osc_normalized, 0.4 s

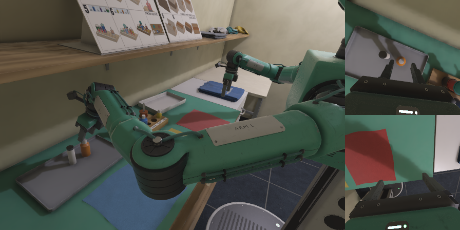R 446 -367 163, 0 0 -100, 0 -100 0, 110. L 781 372 105, 41 8 -91, 20 -98 0, 48. Base. Camera 237 743 546, 39 -79 -48, -86 -49 10

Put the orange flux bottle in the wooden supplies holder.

[0.000, 0.000, 0.000, 0.000, 0.000, 0.000, -1.00, 0.074, 0.023, -0.090, 0.000, 0.000, 0.000, 0.13, 0.000, 0.000, 0.000]
